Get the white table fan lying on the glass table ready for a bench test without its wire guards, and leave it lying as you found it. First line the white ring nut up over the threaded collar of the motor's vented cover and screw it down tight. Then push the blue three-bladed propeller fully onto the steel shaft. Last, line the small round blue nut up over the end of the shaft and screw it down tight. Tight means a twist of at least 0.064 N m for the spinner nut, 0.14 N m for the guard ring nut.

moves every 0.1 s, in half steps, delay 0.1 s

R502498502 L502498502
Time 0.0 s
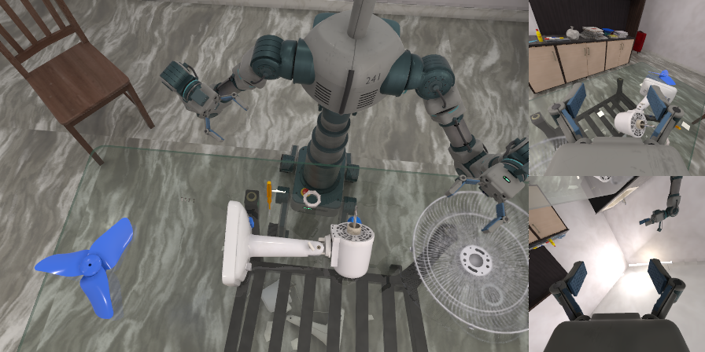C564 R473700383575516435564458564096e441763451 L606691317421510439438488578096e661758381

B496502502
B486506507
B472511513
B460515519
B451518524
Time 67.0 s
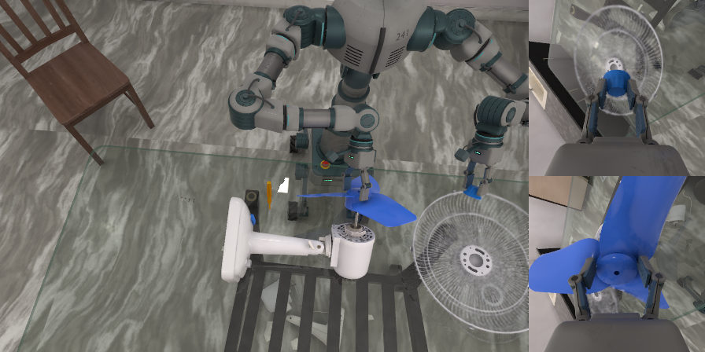C564 R559741351495573432458560568068e482699398 L639731351502582443459552574032e701724415

hold
hold
hold
R500498502
R501496504
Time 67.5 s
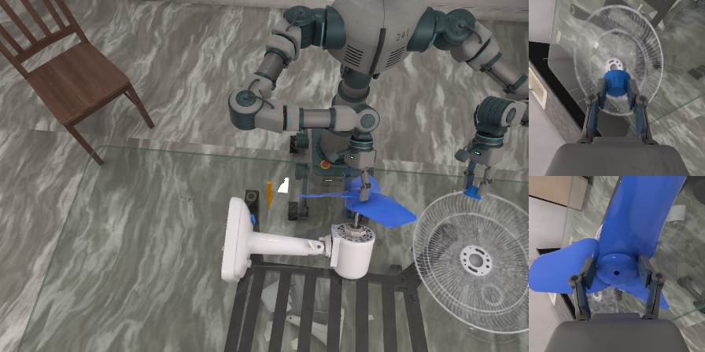C564 R559741351495573432458560568068e482699398 L639731351502582443459553574032e701724415

hold
R501494504
R500496502
R498500500
R497502497
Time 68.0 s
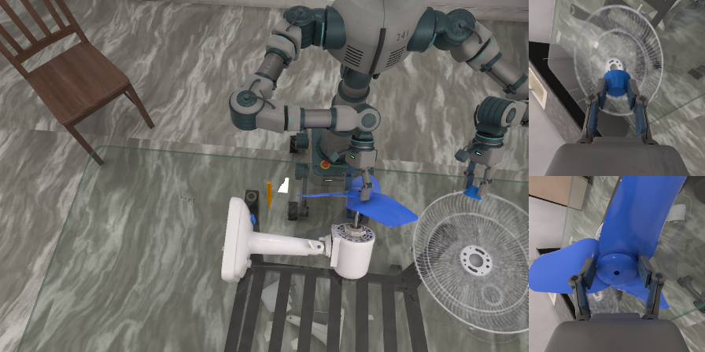C564 R559741351495573432458560568068e483699397 L639731351502582443459553574032e701724415

R497504495
R497504495
R498504498
R498502498
R499502496
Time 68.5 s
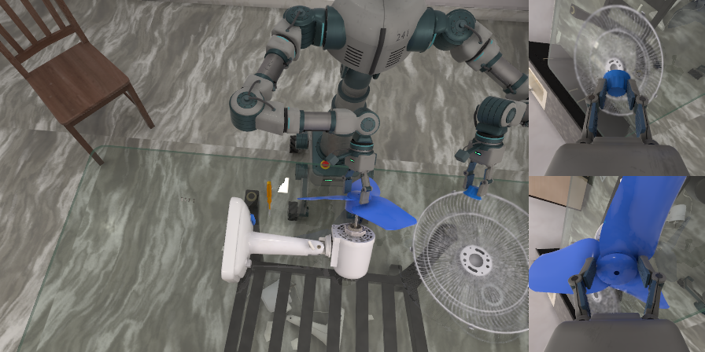C564 R559744349495573432458560568068e483700397 L639731351502582443459552574032e701724415

R497502495
R497504495
R497504495
R499504496
R498504498
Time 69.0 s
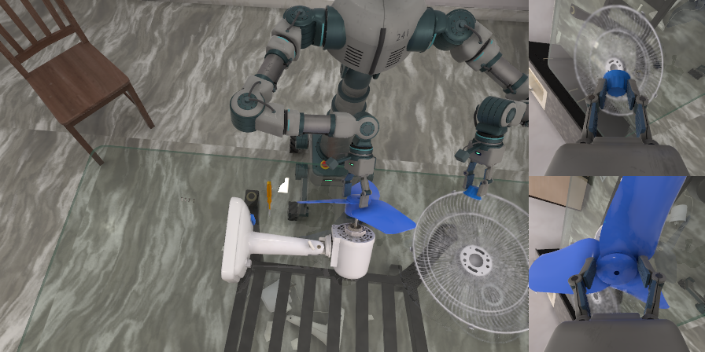C564 R559745347495573432458560568068e483701397 L639731351502582443459552574032e701724415

R498504498
R497502495
R497502495
R497504495
R497504495
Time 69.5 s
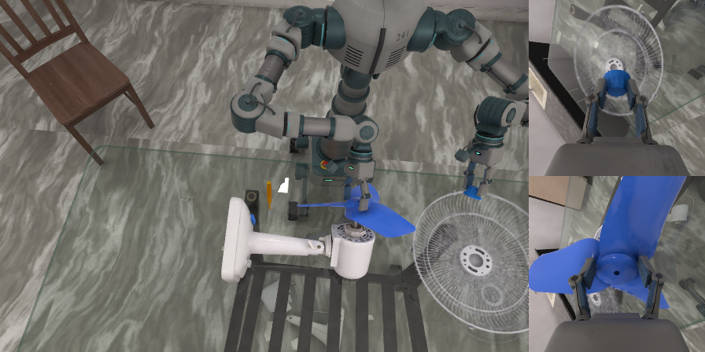C564 R559747346495573432458560568068e483702397 L639731351502582443459553574032e701724415

R499504496
R498504498
R497504497
R497502495
R497502495500500498500
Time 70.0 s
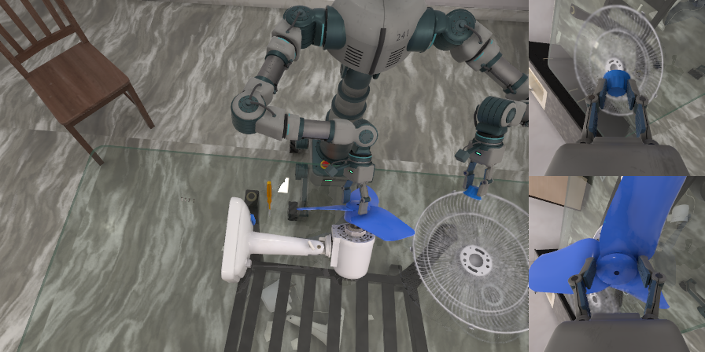C564 R559749344495573432458560568068e483703397 L639731351502582443459552574032e701724415

R499504496
R499504496
R498504498
R497502497
R497502495
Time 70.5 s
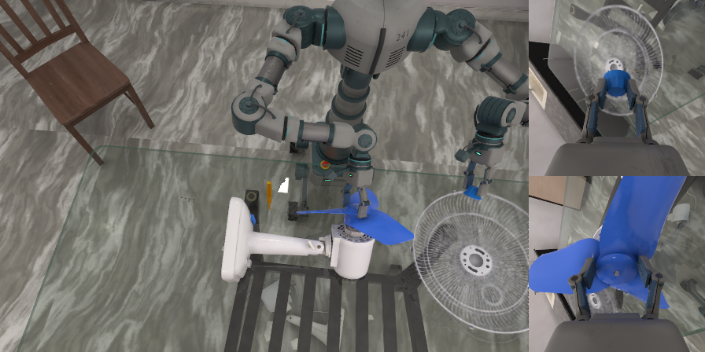C564 R559752342495573432458560568068e483704397 L639731351502582443459552574032e701724415

R497504495
R499504496
R499502496
R498500500
R498496502
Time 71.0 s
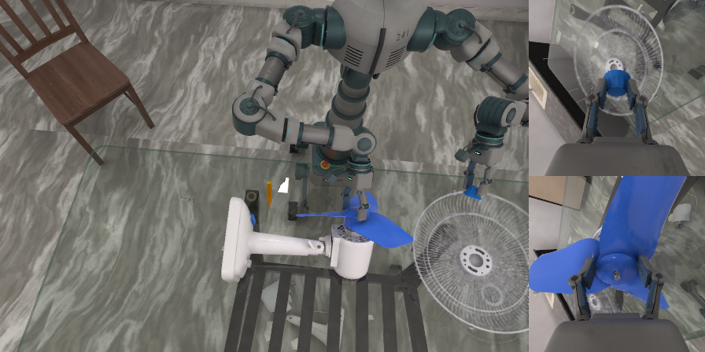C564 R558753340495573432458560568068e484705397 L639731351502582443459553574032e701724415

hold
hold
hold
hold
hold
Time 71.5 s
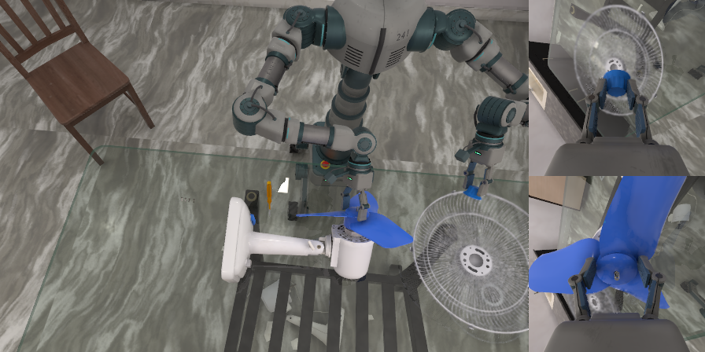C564 R558753341495573432458560568068e484705397 L639731351502582443459552574032e701724415

R498496502500500500510 L472498506502490509500e489492483
R497494503 L445502511504476517500e473486464
R498482518 L417504513507464524500e454480445
R497470532498500500495 L401506514510458529500e442476436
R489466541496494499500 L392506516511456533500e436472437
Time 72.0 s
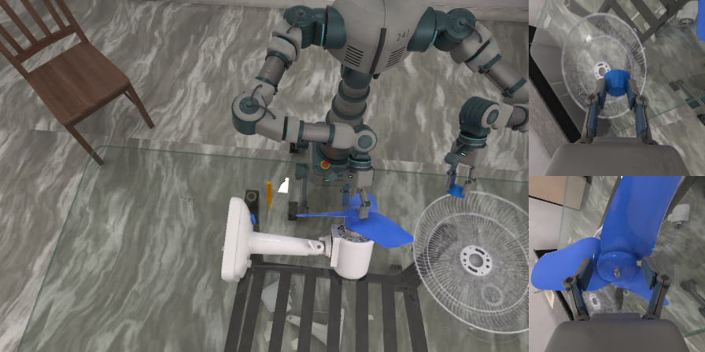C564 R559751343495573432458560568078e483704397 L626733352501585447437542566032e695721407

R476474544494486499479 L390508517511454535500e434470443
R455494539490472498500 L390508519509452535500e432466447
R436516533484460499470 L388506519509452535500e430466452
R423528533482456498500 L388506517511454535500e431470459
R423528535480454496471 L390506515510452537500e424490465
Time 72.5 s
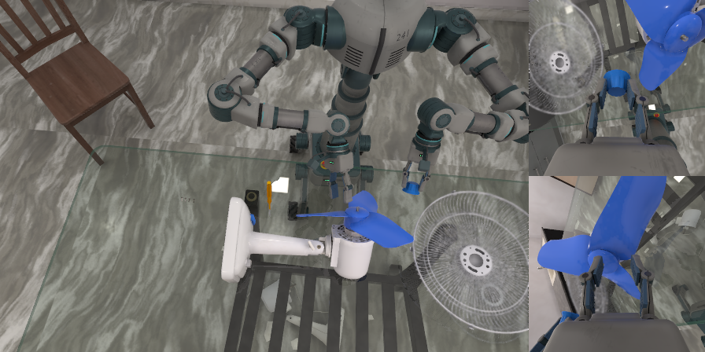C564 R545750353516565425443568546035e460705414 L593736357495590456404508528032e672710389

R425530533480454496500 L392508516510452537500e420502471
R428526532480454498473 L392508516509452535500e421500475
R439526526482456498500 L399508515509454535500e418514482
R454526515484462497500e466508581 L408510511509458533500e424526490
R481528494490476498500e492522529 L440518495505472524500
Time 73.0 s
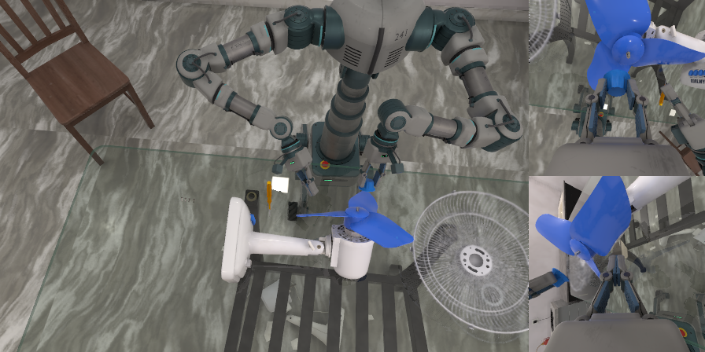C564 R527759360548551429433573508000e441707445 L564739361485591460404477483032e649712383

R505530477e509530486 L475526482502488511500
R523526468e517534467 L499516484
R528522467e520536465 L505502495
R527520469e521536468
R527520469498500500500e523536468
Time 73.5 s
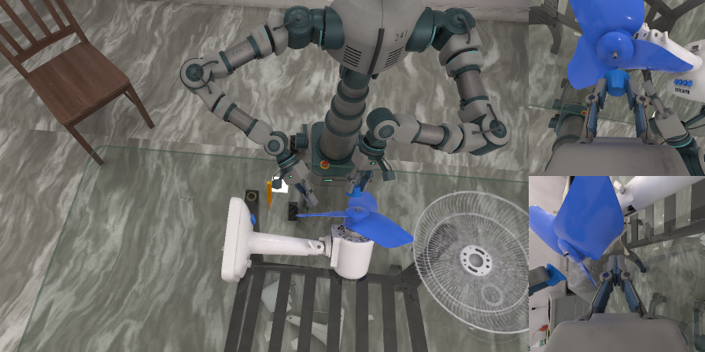C564 R530766353551550430432574504000e443714440 L561743358483590461406473478032e647715383

R523518470e522534472
R520516476e519534479
R511506488
R504500499
hold
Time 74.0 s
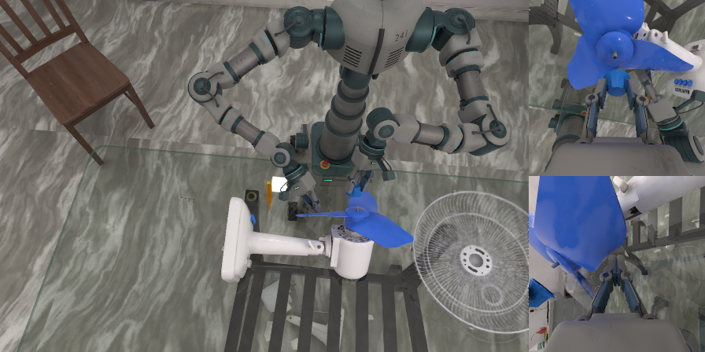C564 R535771346551550430433574504000e448722434 L561743358483590461406473478032e647715383

hold
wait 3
R503496503 L503498503
R506496501 L505498503
hold
L504496501
